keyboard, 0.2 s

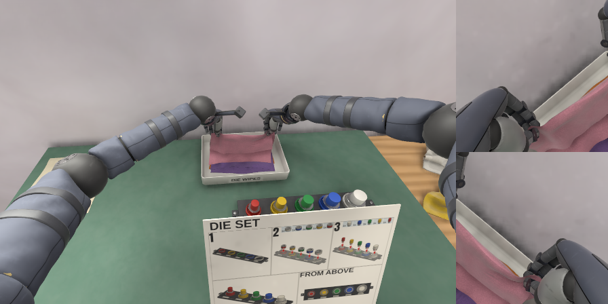R 156 530 572, -7 100 2, -22 -3 98, 0, tips 17 46 122, 21 58 126, 4 54 125, -13 49 122, -28 51 109. L -35 520 558, 7 100 3, -6 4 -100, 0, tips 13 -45 122, 19 -56 125, 4 -55 125, -13 -49 122, -28 -52 110. Base. Head 0 48. Camera 662, 0 74 67, 100 0 0

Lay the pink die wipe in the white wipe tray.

R> f6 s2 L> f6 s3
